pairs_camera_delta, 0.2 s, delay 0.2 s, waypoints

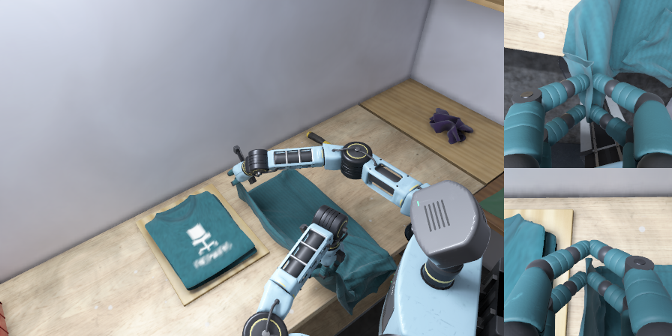R -58 32 1435, -36 24 90, 80 -41 43, 0, tips 19 -3 131, 19 6 133, -19 6 130, -19 -7 130. L 210 280 1081, 10 68 73, 72 -56 42, 0, tips 19 10 129, 19 -6 127, -19 -9 128, -19 7 128. Base. Camera 2049, -5 -71 -71

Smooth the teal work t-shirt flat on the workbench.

R: position x=+10 y=-3 z=+5 rotation rx=-0.2 ry=-0.7 rz=+0.1 grip=+1 thumb thumb_x=+0 thumb_y=+24 thumb_z=-17 index index_x=+0 index_y=-37 index_z=-28 middle middle_x=+0 middle_y=-30 middle_z=-21 ring ring_x=+0 ring_y=+31 ring_z=-22 | L: position x=+20 y=-8 z=+6 rotation rx=+1.8 ry=+4.8 rz=+2.9 thumb thumb_x=+0 thumb_y=-19 thumb_z=-10 index index_x=+0 index_y=+24 index_z=-15 middle middle_x=+0 middle_y=+26 middle_z=-16 ring ring_x=+0 ring_y=-26 ring_z=-16 | base forward=+0 left=+0 turn_left=+0.0
